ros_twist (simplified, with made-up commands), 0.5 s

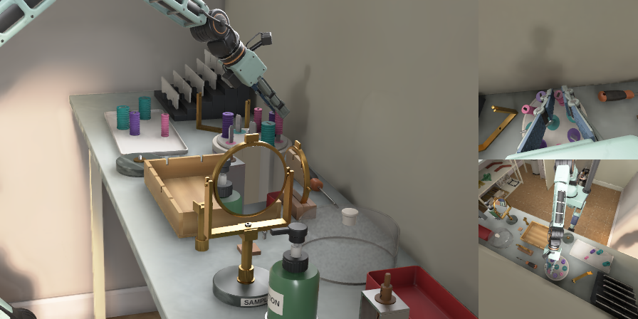R 782 189 133, 65 14 -74, 22 -98 0, 19. Base. Camera 190 -1550 678, 26 90 -35, 96 -26 3

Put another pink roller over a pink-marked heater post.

twist: {linear: {x: -0.001, y: 0.002, z: -0.040}, angular: {x: 0.00, y: -0.02, z: 0.00}}
gripper: {position: 0.034}
cmd_vel: {linear: {x: 0.000, y: 0.000}, angular: {z: 0.000}}
